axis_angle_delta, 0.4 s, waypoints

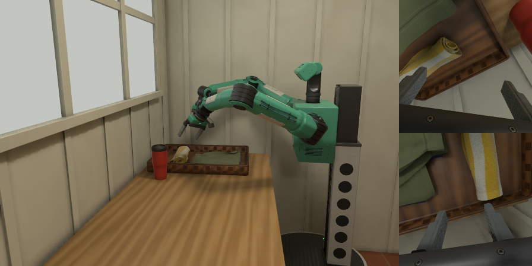R 718 -120 212, 21 2 -98, 97 8 21, 54. L 709 139 198, 55 -10 -83, 57 77 29, 110. Base. Camera 225 1802 585, 24 -95 -21, -97 -24 -1

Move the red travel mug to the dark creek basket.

right position: -0.5 0.2 1.4; rotation: -0.25 0.97 0.02 0.6
left position: 0.3 3.9 -0.1; rotation: -0.49 -0.33 0.81 13.8
base: 0.0 0.0 0.0
